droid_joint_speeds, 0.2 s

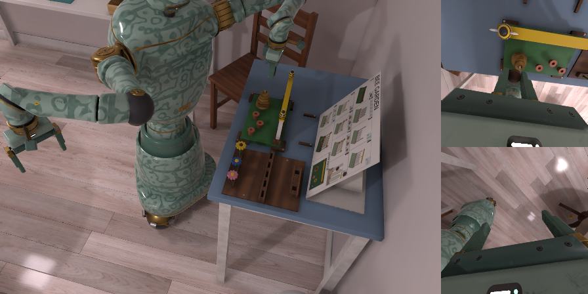R joints 114 10 70 113 27 126 9, 242 -566 227, 0 0 -100, 0 -100 0, 110. L joints 135 67 -109 135 143 -110 129, 364 268 170, -1 1 -100, 46 -89 -1, 25. Torso joints 245. Base. Camera 1044 -649 1038, -47 45 -76, 67 74 3

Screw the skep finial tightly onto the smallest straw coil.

[0.00, 0.00, 0.00, 0.01, 0.00, 0.00, 0.00, 0.00, -0.39, -0.20, -0.10, 0.19, -0.66, 0.48, 0.42, 1.00, 0.001, 0.000, 0.000, 0.00]
